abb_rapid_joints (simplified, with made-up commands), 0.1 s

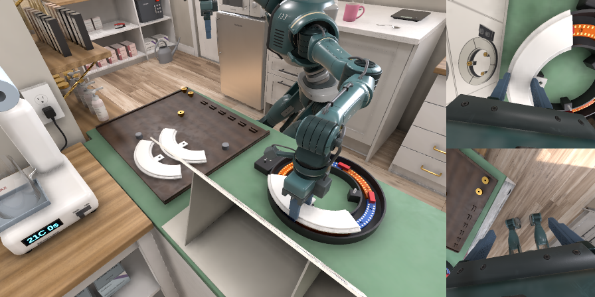R joints 120 18 -92 90 -62 97 -107, 416 -28 233, 0 0 -100, 0 -100 0, 110. L joints 85 98 -81 50 87 -93 -95, 212 778 61, 0 2 -100, -74 -68 -1, 44. Torso joints 301. Base. Camera 380 1133 559, 1 -76 -65, -100 4 -5
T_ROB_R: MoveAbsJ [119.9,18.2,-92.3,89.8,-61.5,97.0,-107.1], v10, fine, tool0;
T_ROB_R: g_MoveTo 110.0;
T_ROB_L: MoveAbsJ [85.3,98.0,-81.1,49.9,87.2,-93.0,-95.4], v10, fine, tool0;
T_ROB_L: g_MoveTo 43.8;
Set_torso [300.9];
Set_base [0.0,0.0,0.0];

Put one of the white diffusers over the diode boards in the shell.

T_ROB_L: MoveAbsJ [84.9,98.4,-82.2,50.5,88.3,-92.0,-95.2], v50, fine, tool0;
T_ROB_L: g_MoveTo 33.7;
Set_base [0.2,-0.1,0.0];
